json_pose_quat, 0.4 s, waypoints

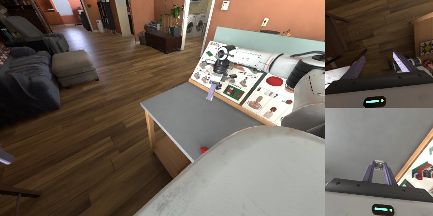R 403 -629 78, 1 -1 -100, 34 -94 1, 30. L 537 298 164, 0 0 -100, -12 -99 0, 106. Base. Head -37 44. Camera 135 -50 510, 58 -44 -69, -60 -80 0
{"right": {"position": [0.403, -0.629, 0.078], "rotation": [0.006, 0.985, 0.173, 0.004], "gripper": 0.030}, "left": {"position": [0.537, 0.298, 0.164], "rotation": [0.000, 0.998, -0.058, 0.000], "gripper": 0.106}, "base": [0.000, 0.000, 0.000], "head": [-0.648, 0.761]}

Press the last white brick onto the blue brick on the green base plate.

{"right": {"position": [0.344, -0.575, 0.099], "rotation": [-0.001, 0.980, 0.200, 0.001], "gripper": 0.000}, "left": {"position": [0.537, 0.299, 0.164]}}
